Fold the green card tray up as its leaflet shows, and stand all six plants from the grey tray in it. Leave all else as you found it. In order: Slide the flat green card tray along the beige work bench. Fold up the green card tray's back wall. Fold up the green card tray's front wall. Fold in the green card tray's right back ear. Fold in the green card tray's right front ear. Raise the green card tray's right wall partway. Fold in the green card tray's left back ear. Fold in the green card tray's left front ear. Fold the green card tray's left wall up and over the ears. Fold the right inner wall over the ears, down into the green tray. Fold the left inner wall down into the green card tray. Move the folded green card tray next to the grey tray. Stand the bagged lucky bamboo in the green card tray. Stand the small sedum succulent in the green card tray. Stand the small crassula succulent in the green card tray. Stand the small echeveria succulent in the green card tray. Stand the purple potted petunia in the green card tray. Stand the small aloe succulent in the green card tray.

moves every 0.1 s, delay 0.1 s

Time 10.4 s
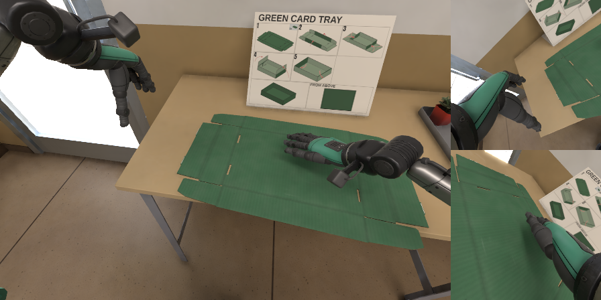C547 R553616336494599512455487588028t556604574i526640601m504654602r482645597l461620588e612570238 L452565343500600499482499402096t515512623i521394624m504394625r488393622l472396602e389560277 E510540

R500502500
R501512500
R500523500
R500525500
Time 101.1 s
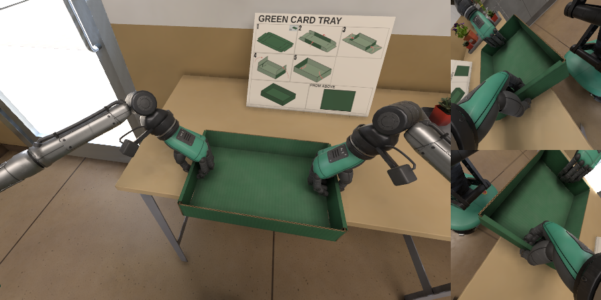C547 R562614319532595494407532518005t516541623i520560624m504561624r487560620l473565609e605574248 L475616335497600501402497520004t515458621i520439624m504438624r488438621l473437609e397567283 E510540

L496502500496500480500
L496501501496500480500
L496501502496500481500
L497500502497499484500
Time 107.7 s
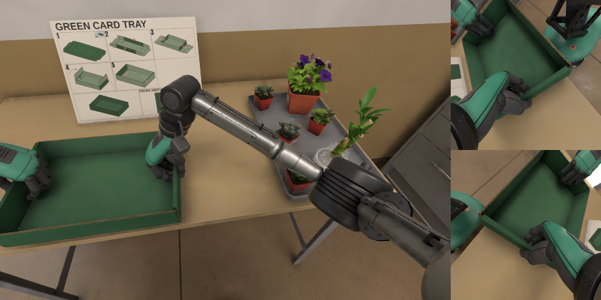C547 R473609329531595505406532485005t516541623i521561624m503561624r487560620l473565609e550575296 L387609314468594495407467486005t516460624i523441624m504440624r488440620l473438609e375553234 E490540

hold
B500499500
B501499500
B501497500
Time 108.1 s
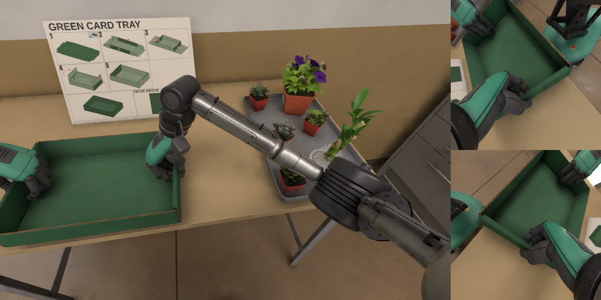C547 R473609329532595505406532485005t516541623i521561624m503561624r487560620l473565609e551575296 L387610314468595495407467485005t516460624i523441624m504440624r488440620l473438609e376553235 E490540

B500496500
L501499500t500479490m500506498r501502500 B500495500
B501494500
B501493500
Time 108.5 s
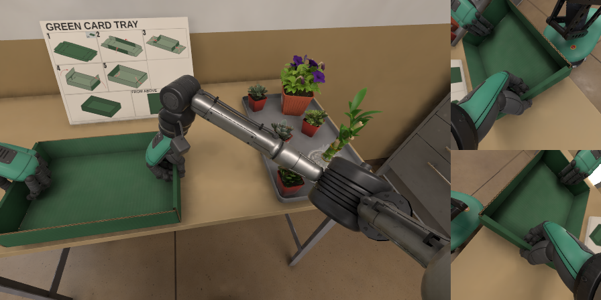C547 R473609329532595505407532485005t516541623i521561624m503561624r487560620l473565609e551575296 L387610314468595495407467485005t516460624i522441624m504440624r488440620l473438609e376553235 E490540

B501493500
B501492500
B501491500
B501490500
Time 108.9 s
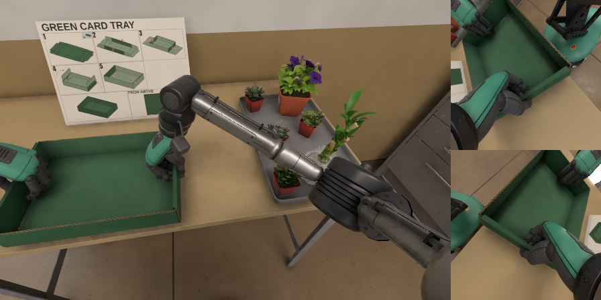C547 R473609329532595505407532485005t516541623i521561624m503561624r487560620l473565609e551575296 L387610314468595495407468485005t516461623i522441624m504440624r488441621l473438609e376553235 E490540

B501490500
B502490500
B502489500
B501489500
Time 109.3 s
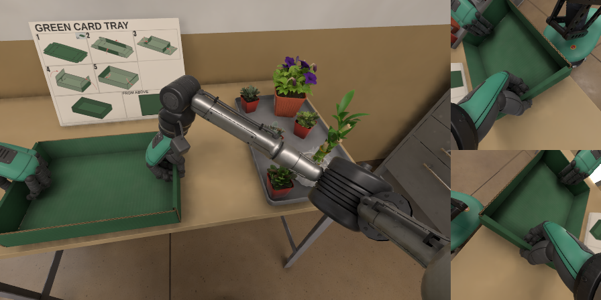C547 R473609329532595505407532485005t516541623i521561624m503561624r487560620l473565609e551575296 L387610314468595495407468485005t516461623i522441624m504440624r488441621l473438609e376553235 E490540

B501489500
Rt501523490i499485495m501495498 B501489500
B501489501
B501490500
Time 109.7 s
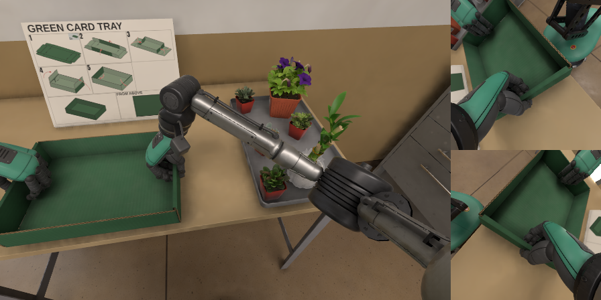C547 R473609329532595505407532485005t516541623i521561624m503561624r487560620l473565609e552575296 L387610314468595495407468485005t516461623i522441624m504440624r488441621l473438609e376553235 E490540

B502490500
B502490500
B501491500
Li498516493r500502499 B501492500
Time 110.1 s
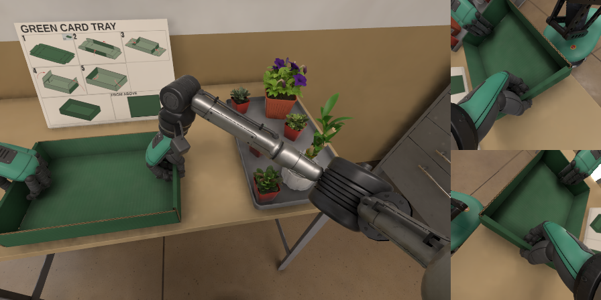C547 R473609329532595505406532485005t516541624i520561625m504561624r487560620l473565609e551575296 L387610314468595495407468485005t516461623i522441624m504440624r488441621l473438609e376553235 E490540

B501493500
B501493500
B501494500
B501495500
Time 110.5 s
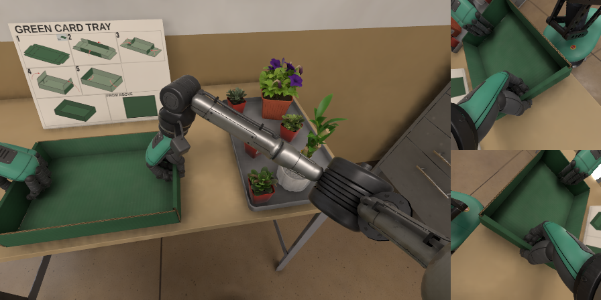C547 R473609329532595505406532485005t516541624i520561625m504561624r487560620l473565609e551575296 L387610314468595495407468485005t515461623i522441624m504440624r488441620l473438609e376553235 E490540

B500496500
B500497500
B500498500
hold
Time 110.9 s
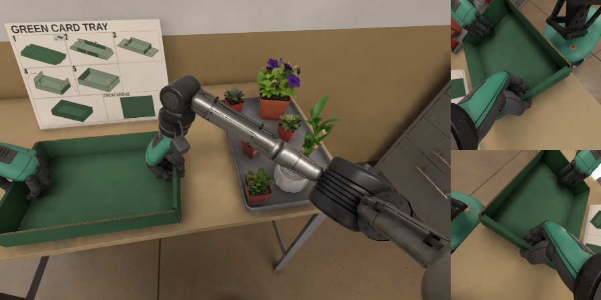C547 R473609329532595505406532485005t516541624i520561625m504561624r487560620l473565609e551575296 L387610314468595495407467486005t516461623i522441624m504440624r488441620l473438609e376553235 E490540

hold
B500499500
hold
B501498500
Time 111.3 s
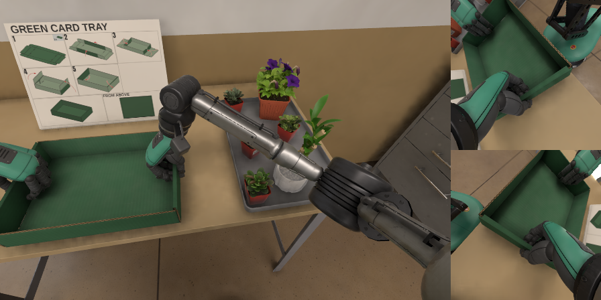C547 R473609329532595505407532485005t516541624i520561625m504561624r487560620l473565609e551575296 L387610314468595495407468486005t515461623i522441624m504440624r488441620l473438609e376553235 E490540

Ri500485494r500497499 B501497500
B500496500
B500496500
B501496500
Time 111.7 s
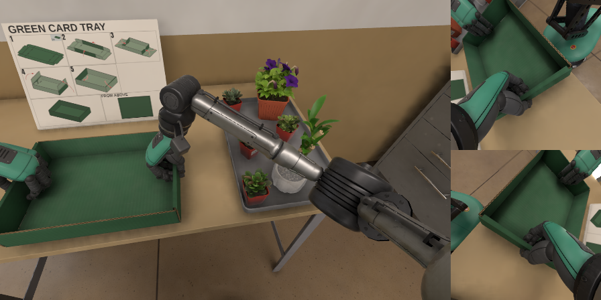C547 R473609329532595505406532485005t516541624i521561624m504561624r487560620l473565609e551575296 L387610314468595495407468486005t515461623i522441624m504440624r488441620l473438609e376553234 E490540

B501496500
B500495500
B500495500
B501495500
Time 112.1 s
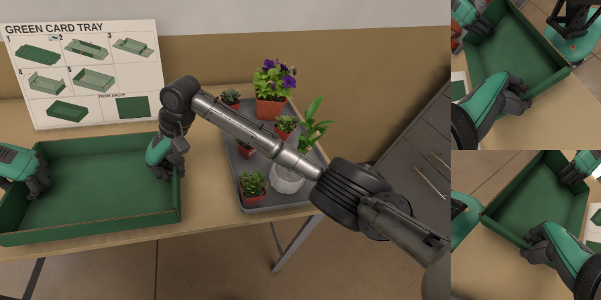C547 R473609329532595505406532485005t516541624i521561624m504561624r487560620l473565609e551575296 L387610314468595495407468486005t515461623i522441624m504440624r488441620l473438609e376553234 E490540

B501495500
B501494501
B501495500
B501495500
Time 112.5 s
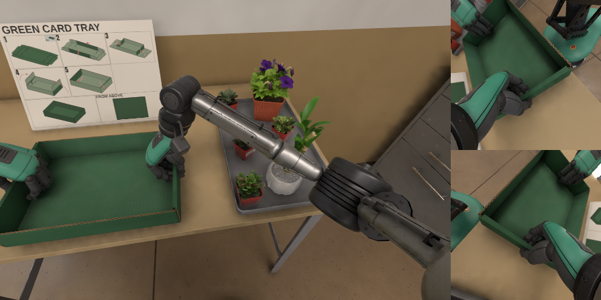C547 R473609329532595505406532485005t516541624i521561624m504561624r487560620l473565609e551575296 L387610314468595495407468486005t515461623i522441624m504440624r488441620l473438609e376553235 E490540

Lt501479491i498517492m501506497 B500495500
B500495500
B500497500
B501497500
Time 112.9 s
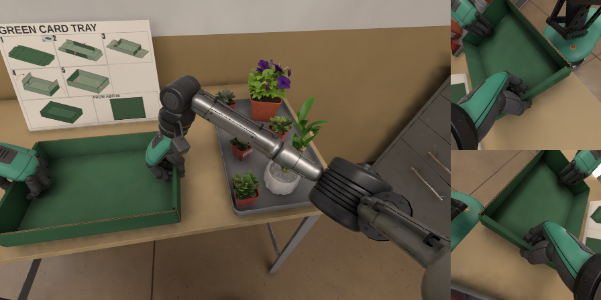C547 R473609329532595505406532485005t516541624i521561624m504561624r487560620l473565609e551575296 L387610314468595495407468486005t515461624i521441623m505440623r488441620l473438609e376553235 E490540

B501497500
hold
B500499500
hold
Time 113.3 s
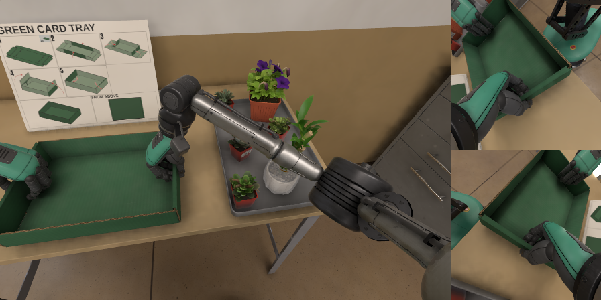C547 R473609329532595505406532485005t516541624i521561624m504561624r487560620l473565609e551575296 L387610314468595495407467486005t515461624i521441623m505440623r488441620l473438609e376553235 E490540

hold
hold
R507499503 L507500503500499500500
R514499506500499500500 L515500506
R520500509 L520500509
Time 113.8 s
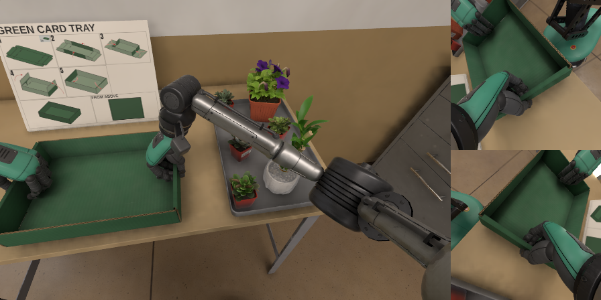C547 R474609329532595505406532485005t516541624i521561624m504561624r487560620l473565609e552575296 L388610315468595495407468485005t515461624i521441623m505441623r488441620l473438609e376553235 E490540

R522502510 L522501510
R520503509500500499500 L521503509
R516505507 L517505507
R510509504 L510508504
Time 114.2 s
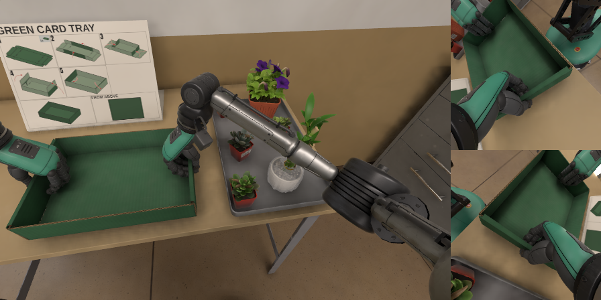C547 R481609333531595505406532484005t516541624i521560624m504561624r487560620l473565609e558576296 L396610318468595495407468485005t515461624i521442623m505441623r488441620l473438609e378556239 E490540

R503512501 L504511501
R500509500 L500510500
R500504500t501518492i499489496m500497498r501498500 L500505500t501483494i499512495m500504499r500501500
Rt500506498i500496499m500499500r500499500 Lt500494498i500504498m500501499
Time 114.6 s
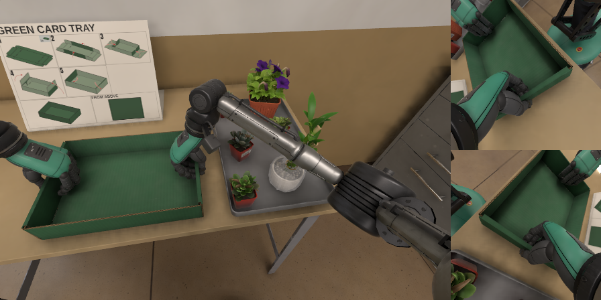C547 R485613334532595505407532484005t516541624i521560624m504561624r487560620l473565609e560577295 L399615319468595495407468485005t515461624i521442623m505441623r488441620l473438609e379558241 E490540

Rt500499500i500501500m500501500r500501500l500501500 Lt500501500i500499500m500499500r500499500l500499500
Rt500499500i500501500m500501500r500502500l500502500 Lt500501500i500499500r500498500l500498500
Rt500499500i500502500m500502500l500503500 Lt500501500i500498500m500498500r500497500l500497500
Rt500498500i500502500m500503500r500503500l500503500 Lt500502500i500498500m500497500r500497500l500497500
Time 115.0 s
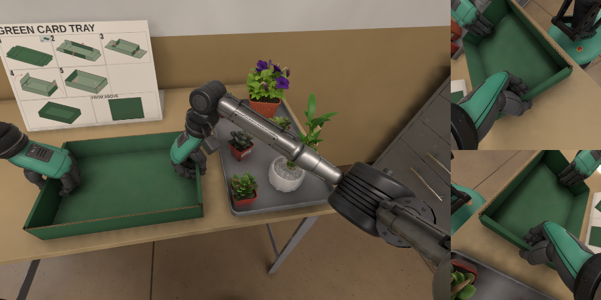C547 R485614334532595505407532484009t516538624i521562624m504562624r487561621l473566609e560577295 L399615319468595495407468485009t515463624i521440624m505439623r488440620l473437609e379558241 E490540

Rt500497500i500504500m500504500r500503500l500503500 Lt500502499i500497500m500497500l500497500
R500500500r500501500l500501500
Rt500498500m500501500l500499500 Lt500502500m500501500
Rt500494500m500499501r500501500 Lt500505501i500499501m500500501r500498501
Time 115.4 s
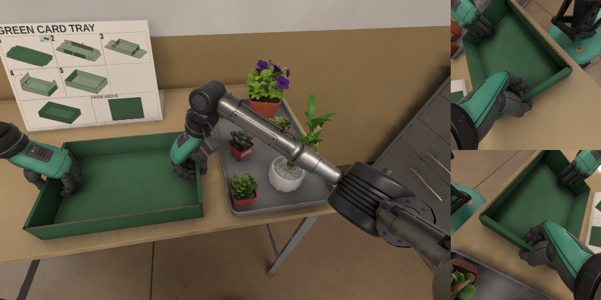C547 R485614334532595505407533484015t516536624i521565624m504566624r487564621l473569609e560577295 L399615319468595495407468485014t515465623i521437624m505436623r488437620l473434609e379558241 E490540

R499499499t499492500i500502501m500500501r500503501l500500501 L500499500t500508501i500495501m500496501r500495501l500496500
R497494497500500501500t499491500i500503501m500503501r500506501l500503500 L502494500500500499500t500508500i500495501m499494501r499494501l500495501
R495486496500500502500t500495500i500501500m500502500r500504501l500502500 L504487500500500498500t500505500i500498501m499496501r499496500l500497501
R498478498499500504500t500493500i500505500m500506500r500507500l500506500 L502478499501500496500t500507500i500495501m499494501r500494500l500495500
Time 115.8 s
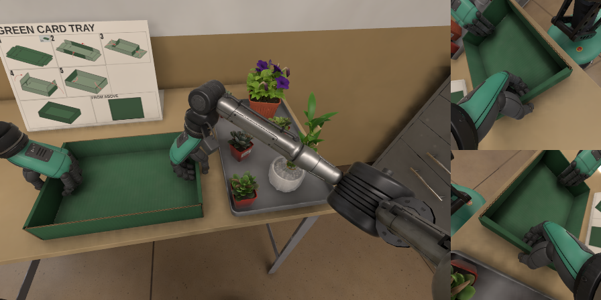C547 R484613334532595505407532484024t515528624i521568625m504566625r487566622l473569609e560577295 L400614319469595495406468485024t515472624i521433625m505433624r488433621l473430609e379558241 E490540

R501472499499500506500 L499472499501500494500r500495500l500496500
R504469500499500506500 L496469499501500494500m500496500
R505470501499500505500t500498500 L495470499501500495500
R508477502499500504500 L492477498500500496500
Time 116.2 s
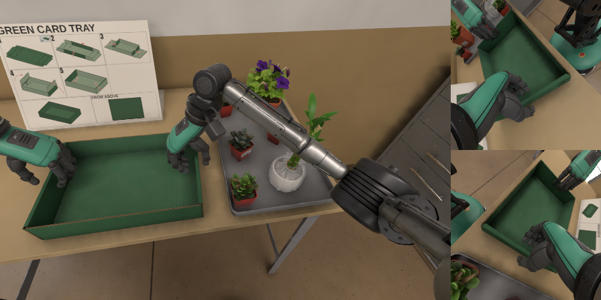C547 R484602333525597504404525484035t515522624i521572625m504572625r487573622l473575609e561575296 L400603319476597496404475484036t515479624i521428626m504428625r488427621l473425609e378555240 E490540

R511486502 L489486498500500497500
R511499502 L490499498
R508508501 L493508499
R504513500 L496513499
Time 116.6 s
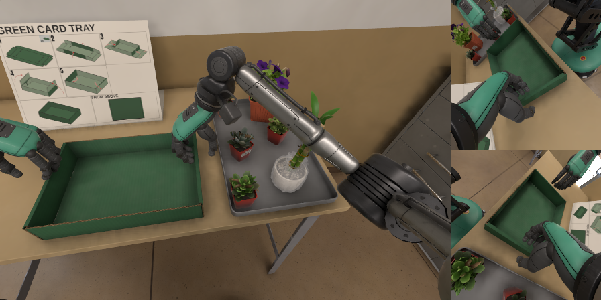C547 R488596334521598504404521484036t515521624i521573625m504572625r487573622l473575609e564574296 L396597319480598497403480484037t515479624i521428626m504427625r488427621l473425609e377553239 E490540

R501514500 L499514500
R500513501 L500513500
R501514500500500500500 L499514500i500499500
R502516501m500503503 L498516500
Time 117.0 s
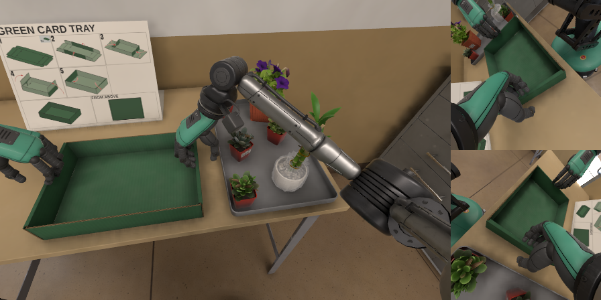C547 R488600334520598504404521484035t515521624i521573625m504571623r487573622l473575609e565576295 L395601319480598497403480484036t515479624i521428626m504429624r488427621l473425609e377554239 E490540

R503517501m500503503 L497518500
R503517502 Lm500494506
R504514502m500505505 L495512500m500492507
R504502502m500506506 L494502500m500491508
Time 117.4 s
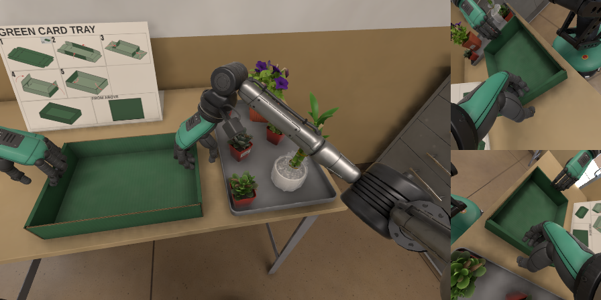C547 R487602335518598505403518484034t515521624i521573625m504568620r487573622l473575609e565577295 L396603320481598499403481484034t515479624i521427626m504433620r488427621l473425609e377555239 E490540

R504490502m500507507 L494490499m500490508
R503478501m501507506 L496479499m500491506e497490501
R501468500m500506504 L499469499m500494503
R500463499m500499500 L500463499m500502499
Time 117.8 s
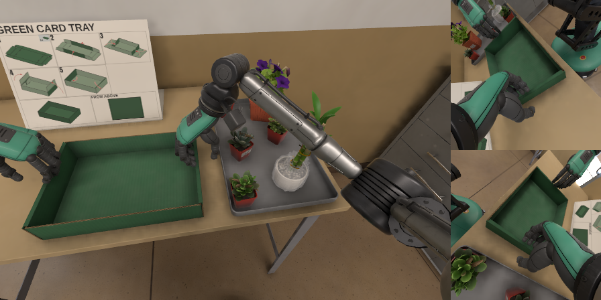C547 R489599334520598504403520484037t515521624i521573625m504573626r487573622l473575609e565575295 L395600318480598497403480484038t515479624i521427626m504425627r488427621l473425609e377553238 E490540

R500466499m500497498 L501466499m500504497
R500479500 L500479500m500505497
R500492501 L500492500
hold
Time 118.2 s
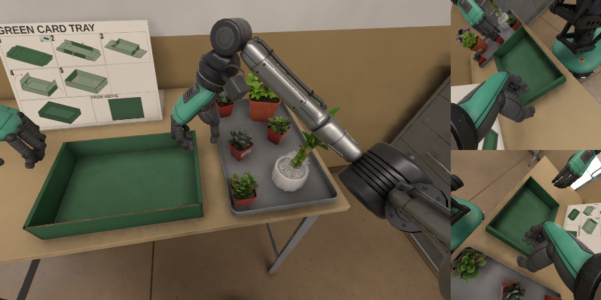C547 R489584334520598504404521484037t515521624i521573625m504573626r487573622l473575609e563570299 L395585319480598497403480484038t515479624i521427626m504427626r488427621l473425609e376550240 E490540

L500500500
hold
hold
R500500499
R500499498 L500500499
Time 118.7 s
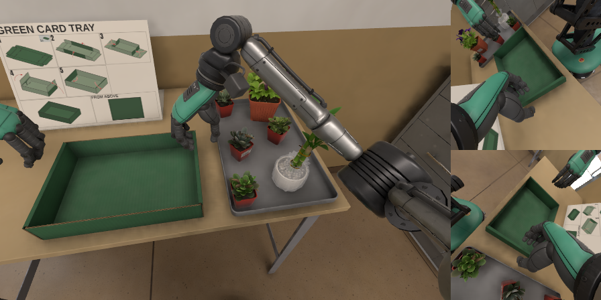C547 R489584334521598504404521484037t515521624i521573625m504573626r487573622l473575609e563569299 L395585319480598497403480484037t515479624i521427626m504427625r488427621l473425609e376549240 E490540

hold
L500500499
R500500499
hold
R505494500499503501500t500496500i500504500m500504500r500504500l500504500 L500494500
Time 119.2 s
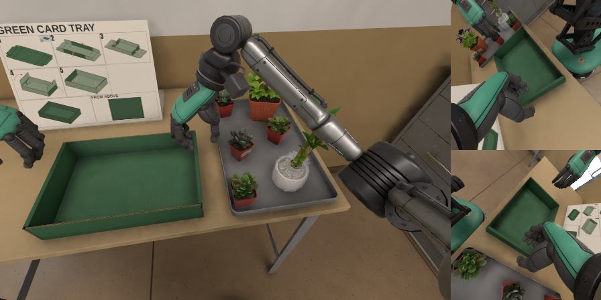C547 R489584334521598504404521484037t515521624i521573625m504573626r487573622l473575609e563570299 L395585318480598497403480484037t515479624i521427626m504427625r488427621l473425609e376549240 E490540

R518475503496512505500e516495500 L499477500
R530456505493520510500t500496500e531486500 L494465499500500499500
R536448505492524511500t500494500i500505500m500505500r500505500l500505500e534485499 L481472497501500496500
R536448504491525511500t500497500i500503500m500503500r500503500l500503500e529488497 L467489495501500492500
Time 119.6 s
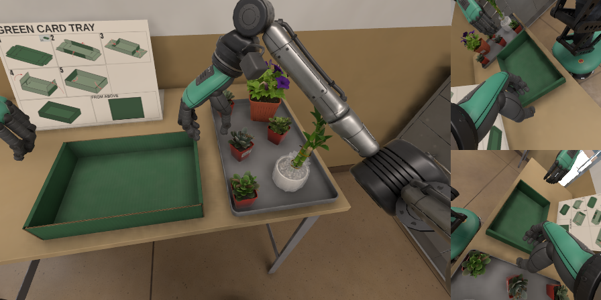C547 R495574334513599496401513498044t515518624i521577625m504577626r487577622l473579609e570567299 L394578318481598497403480484037t515479624i521427626m504427625r488427621l473425609e377548241 E490540

R534450504491524511500t500492500i500507500m500508500r500508500l500508500e526489496 L454505493501501488500
R534450505491524511500t500498500i500502500m500502500r500502500l500502500e532482495 L447513493502501486500
R536452504491524510500t500493500i500507500m500507500r500507500l500506500e532482494 L445516494502501486500
R539456504491524510500t500498500i500502500m500502500r500502500l500501500e529487491 L452514495502501489500
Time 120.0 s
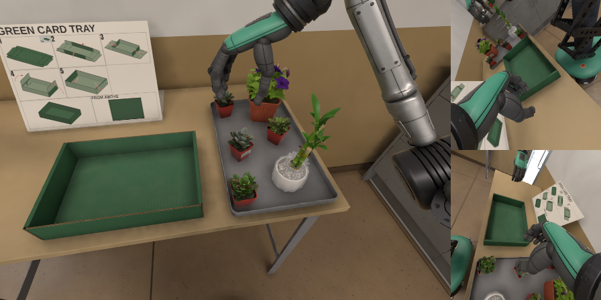C547 R509552336492598483406498533056t515511624i521582625m504583626r487583622l473586609e583561297 L377577316497600499401496484037t515479624i521427626m504427625r488427621l473425609e376547240 E490540

R543469503491523511500t500492500i500507500m500507500r500507500l500505499 L474507497501500494500
R549484503492522510500t500498500i500502500m500502500r500502500l500502500 L492502498
R555501502492521510500t500493500i500507500m500507500r500507500l499507498
R559511502493520509500t500497500i500502500m500502500r500502500l500502499 L501499500
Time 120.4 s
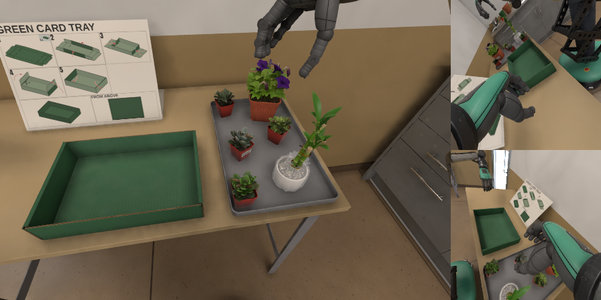C547 R527538336470593478424490564067t515506624i521588625m504588626r487589622l473590609e597558290 L364581314508600501402508485037t515479624i521427626m504427625r488427621l473425609e378546245 E490540

R559517502493520509500t500492500i500507500m500507500r500507500l500506497e530517454
R555521501493520509500t500497500i500503500m500503500r500502500l500502499e519521456
R544528499493518508500t500493500i500508500m500508500r500508500l500505498
R532534497493517507500t500490499i500508500m500511499r500511500l500506497
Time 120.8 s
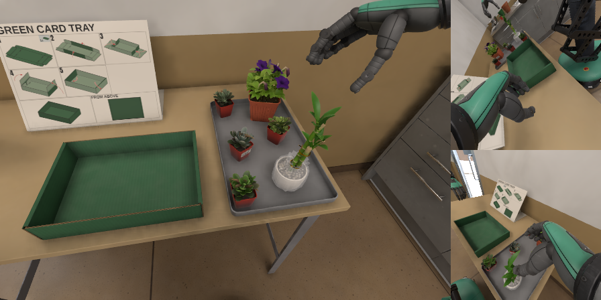C547 R550544337450585481448488585080t515499624i521594626m504594626r487594622l473595607e609566270 L364581314507600501401507485037t515479624i521427626m504427625r488427621l473425609e377546245 E490540

R518541495494515506500t501487497i500513497m500514498r500512498l500508496
R509545494495514506500r500510498l500507496
R504548493495513506500l499506496
R502549492495513506500
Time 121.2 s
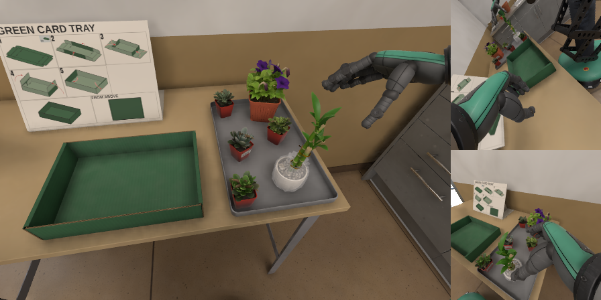C547 R559560335438577488471491595096t515488622i521605625m504608624r487607621l473603603e607580254 L364581315507600501401507485037t515479624i521427626m504427625r488427621l473425609e378546245 E490540

R501550492495513505500
R501550492495513505500
R500549492495513506500
R500543492496512505500
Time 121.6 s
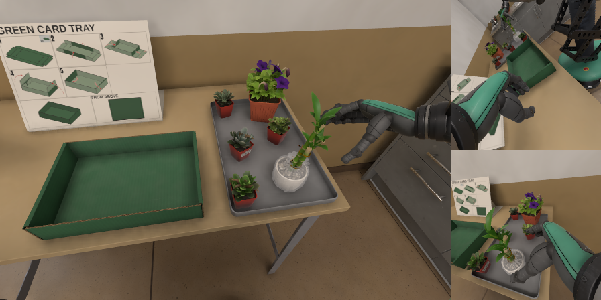C547 R560581333429571496491496599096t516486622i521604625m504609624r487610620l472606600e597592238 L364581315507600501401507485037t515479624i521427626m504427625r488427621l473425609e378546245 E490540

R500525495498507503500
hold
hold
hold
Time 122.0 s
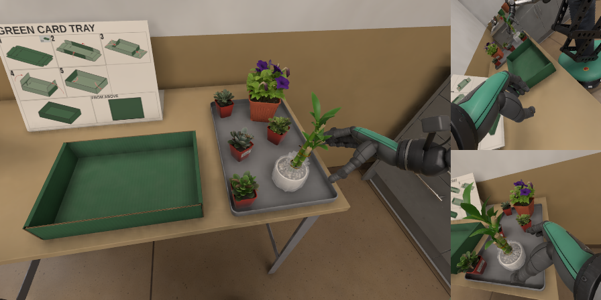C547 R560592331425567502502500600096t515486621i521604625m504609624r487610620l472607600e591596228 L364581315507600501401507485037t515479624i521427626m504427625r488427621l473425609e378546245 E490540

hold
R488511499
R476523497
R469528497
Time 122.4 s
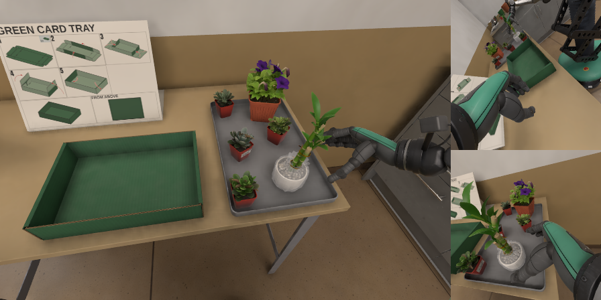C547 R560593331426567502502499600096t515486621i521604625m504609624r487610620l472607600e590596228 L364581315507600501401507485037t515479624i521427626m504427625r488427621l473425609e378546245 E490540

R470527499t500501501i500501500m500497501r500497501l500498502
R477520500i500499500m500499500r500496502l500497502
R486513500t500507502i500496501m500498500
R493505500t500503501i500501500m500498501
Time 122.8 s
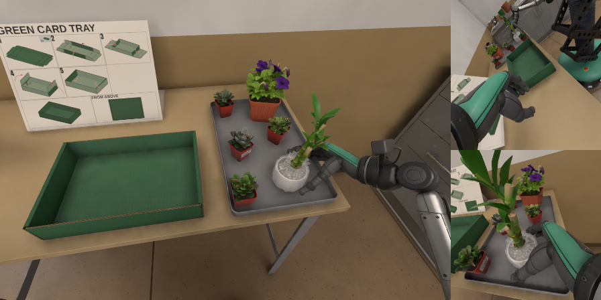C547 R547604330426567501501500600096t515486622i521605625m504608624r487608621l472606601e584598224 L364581315507600501401507485037t515479624i521427626m504427625r488427621l473425609e378546245 E490540

Rt500505502i500499501m500499501
Rt499499500i500501500m500498501r500499500l500500501
Rt500507501i500495501m500496500r500498500l500501500
Ri500501500m500495500r500496500l500499501
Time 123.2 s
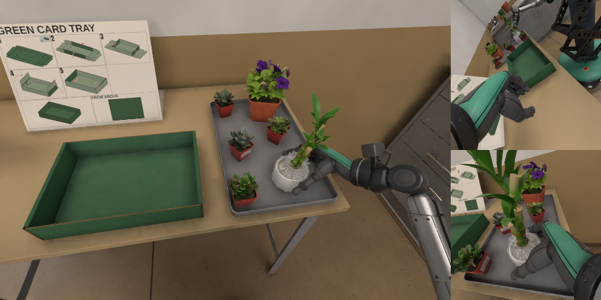C547 R544607330426567501502500600096t515491624i521603625m504606625r487606622l472604602e583599224 L364581315507600501401507485037t515479624i521427626m504427625r488427621l473425609e378546245 E490540

Rt500506500m500495500r500496500l500498501
Rt500505500m500494500r500496500l500497502
Rt500505500m500494500r500496500l500499501
Rt500506500m500494500r500496500
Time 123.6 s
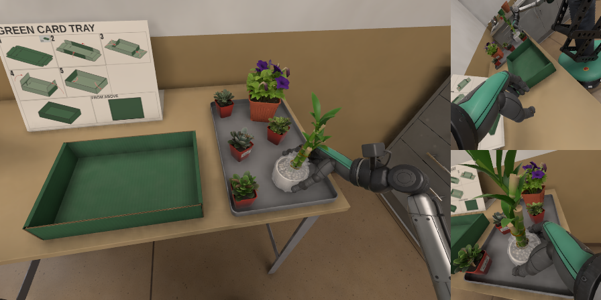C547 R545607330426567501502500600089t515498624i521604625m504600625r487601622l472602603e583599224 L364581315507600501401507485037t515479624i521427626m504427625r488427621l473425609e378546245 E490540

Rt500506500m500501500r500496500l500498501
R500500499t500506500i500496501m500498500r500496500l500494503
Rt500516501i499490503m500495501
Rt501526499i499484503m500489500
